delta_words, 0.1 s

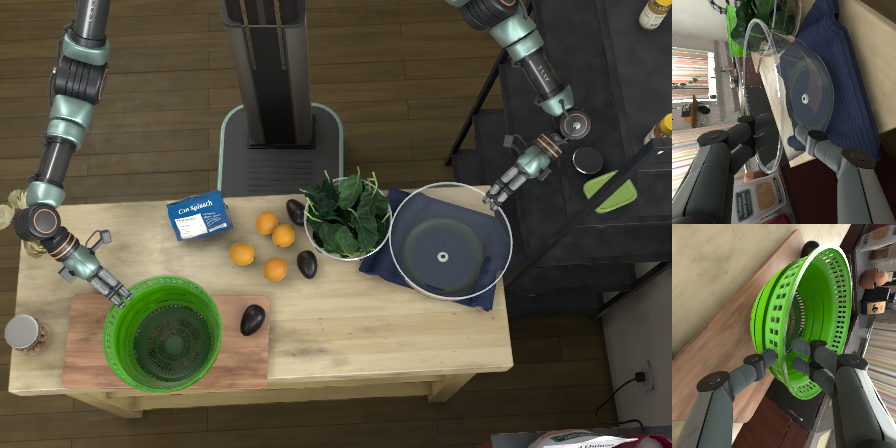R -455 1611 410, 57 68 -46, 53 -73 -43, 16, tips 0 -17 144, 12 16 146, -12 16 146. L 350 1615 627, -67 45 -59, 33 89 30, 24, tips 0 21 145, 12 -20 147, -12 -20 147. Camera 2655, 0 94 33, 100 0 0

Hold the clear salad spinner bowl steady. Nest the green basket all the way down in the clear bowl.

R right 1 down 7 near 1 tipaway 0 open 4t500498501i500502501m500502501 L left 2 down 7 near 2 tipaway 0 open 2t500501500i500499500m500499500
